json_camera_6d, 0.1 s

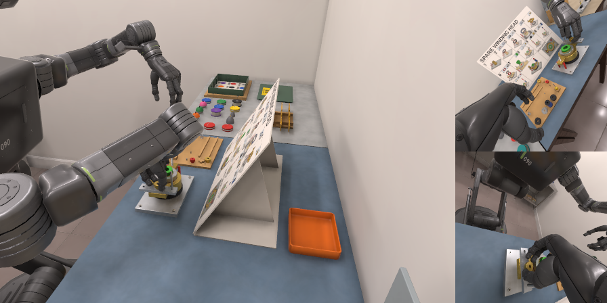R -174 77 762, 4 80 60, -76 -37 54, 21, tips 16 29 125, 24 65 125, 7 65 125, -10 40 66, -21 39 60. L -204 -170 1028, -3 87 50, -82 -31 48, 61, tips 15 -9 124, 24 -85 126, 6 -85 125, -10 -40 66, -21 -40 59. Base. Camera 533, 3 -87 -50
{"right": {"position": [-0.174, 0.077, 0.762], "rotation": [-0.651, 0.473, -0.593, -0.758, -0.369, 0.538], "gripper": 0.021, "thumb": [0.016, 0.029, 0.125], "index": [0.024, 0.065, 0.125], "middle": [0.007, 0.065, 0.125], "ring": [-0.010, 0.040, 0.066], "little": [-0.021, 0.039, 0.060]}, "left": {"position": [-0.204, -0.170, 1.028], "rotation": [-0.574, 0.393, -0.718, -0.818, -0.310, 0.484], "gripper": 0.061, "thumb": [0.015, -0.009, 0.124], "index": [0.024, -0.085, 0.126], "middle": [0.006, -0.085, 0.125], "ring": [-0.010, -0.040, 0.066], "little": [-0.021, -0.040, 0.059]}, "base": [0.000, 0.000, 0.000]}

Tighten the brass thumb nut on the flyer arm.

{"right": {"position": [-0.173, 0.079, 0.762], "rotation": [-0.568, 0.510, -0.646, -0.822, -0.323, 0.468], "gripper": 0.003, "thumb": [0.016, 0.038, 0.123], "index": [0.023, 0.063, 0.124], "middle": [0.006, 0.062, 0.124], "ring": [-0.010, 0.040, 0.063], "little": [-0.021, 0.039, 0.057]}, "left": {"position": [-0.204, -0.170, 1.028], "rotation": [-0.574, 0.393, -0.718, -0.818, -0.310, 0.484], "gripper": 0.061, "thumb": [0.015, -0.009, 0.124], "index": [0.024, -0.085, 0.126], "middle": [0.006, -0.085, 0.125], "ring": [-0.010, -0.040, 0.066], "little": [-0.022, -0.040, 0.059]}, "base": [0.000, 0.000, 0.000]}
